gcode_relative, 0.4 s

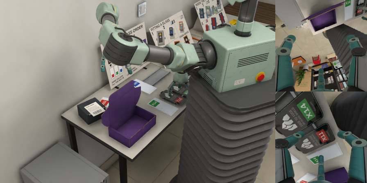R 379 58 63, 0 0 -100, -87 50 0, 100, tips 0 -58 146, 50 29 147, -50 29 147. L 209 470 442, -16 -15 -98, 64 -77 1, 142, tips 0 82 147, 71 -41 147, -71 -41 147. Base. Camera -864 812 1134, 75 -29 -60, -37 -93 0

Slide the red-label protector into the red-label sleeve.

T1 G91 G1 X0.0 Y0.0 Z0.0 A0.0 B0.0 C0.0 S100.0
T2 G91 G1 X38.0 Y-0.7 Z-50.3 A-5.8 B-1.6 C6.4 S142.1
